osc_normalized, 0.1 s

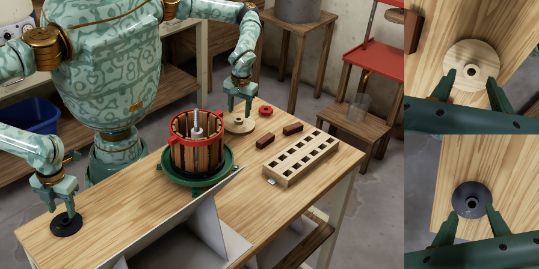R 343 -434 60, 0 -1 -100, 91 42 0, 49. L 417 247 65, 0 0 -100, -98 -17 0, 54. Base. Camera 1147 -752 921, -53 58 -61, 74 67 -1

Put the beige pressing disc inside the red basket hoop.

[0.000, 0.000, 0.000, 0.000, 0.000, 0.000, 0.10, -0.003, 0.002, -0.060, 0.000, 0.000, 0.000, 0.01, 0.000, 0.000, 0.000]
